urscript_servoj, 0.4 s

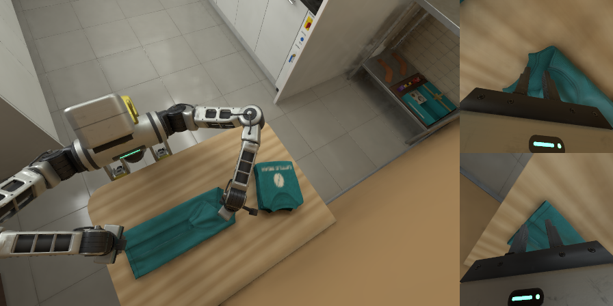R joints 135 41 -123 117 -60 76 7, 371 -161 871, -1 1 -100, -82 57 1, 35. L joints 124 48 -125 102 -70 76 70, 448 243 824, 2 -3 -100, 43 -90 3, 25. Torso joints 228. Base. Camera 534 68 1768, -30 30 -91, 49 86 12
servoj([2.3523, 0.7128, -2.1493, 2.0355, -1.0498, 1.3220, 0.1213]) # right
rq_move(173) # right
servoj([2.1626, 0.8462, -2.1899, 1.7871, -1.2176, 1.3208, 1.2262]) # left
rq_move(197) # left
set_torso([0.228])
set_base([0.000, 0.000, 0.0000])

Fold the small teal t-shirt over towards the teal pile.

servoj([2.1876, 0.8241, -2.1556, 1.7646, -1.1809, 1.3681, 1.2080]) # left
